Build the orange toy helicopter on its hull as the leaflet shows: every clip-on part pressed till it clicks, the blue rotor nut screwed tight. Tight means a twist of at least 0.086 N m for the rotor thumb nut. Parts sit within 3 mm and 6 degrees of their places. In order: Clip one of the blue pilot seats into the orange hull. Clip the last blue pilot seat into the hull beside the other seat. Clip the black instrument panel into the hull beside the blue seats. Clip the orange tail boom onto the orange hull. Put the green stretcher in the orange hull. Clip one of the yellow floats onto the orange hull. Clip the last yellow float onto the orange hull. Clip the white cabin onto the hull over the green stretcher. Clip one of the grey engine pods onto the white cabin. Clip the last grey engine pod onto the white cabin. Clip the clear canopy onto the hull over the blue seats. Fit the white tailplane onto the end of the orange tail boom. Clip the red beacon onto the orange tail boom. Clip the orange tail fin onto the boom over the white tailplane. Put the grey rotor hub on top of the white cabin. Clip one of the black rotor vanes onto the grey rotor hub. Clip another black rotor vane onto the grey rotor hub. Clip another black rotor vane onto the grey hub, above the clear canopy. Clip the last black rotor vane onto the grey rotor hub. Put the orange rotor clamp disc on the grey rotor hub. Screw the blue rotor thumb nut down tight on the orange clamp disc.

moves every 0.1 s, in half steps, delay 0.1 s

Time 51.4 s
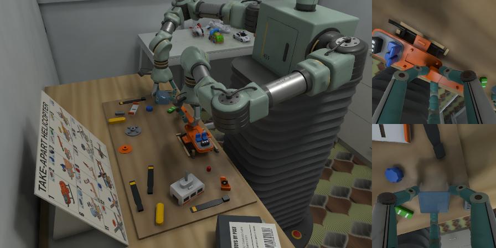C536 R473664528500600500552500585064t500460646i536520646m466520647e496582591 L505652466499600499401499516025t500520647i517490646m482490646e529598400

L503502499
L504502498
Lt500493497i496502498m506505497
hold
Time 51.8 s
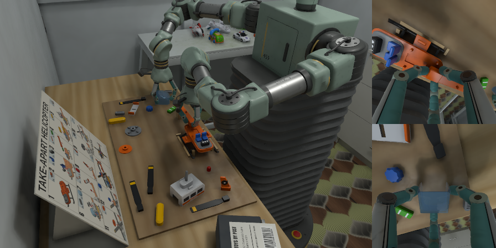C536 R473664528500600500552500585064t500460646i535520646m466519647e496582591 L505653466499600499401499516025t500520647i517490646m482490646e529599400

hold
L503498499
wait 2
L503506499502500501500
L501514498
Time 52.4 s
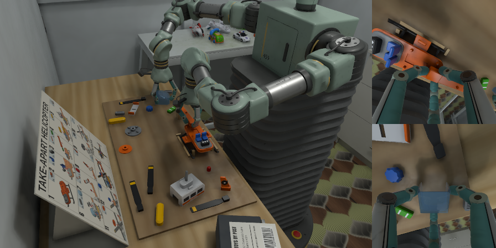C536 R473664528500600500552500585064t500460646i535520646m466519647e496582591 L505653466499600499401499516025t500520646i517490646m481490646e529599400

L501518498
L501514498
L501510498
hold
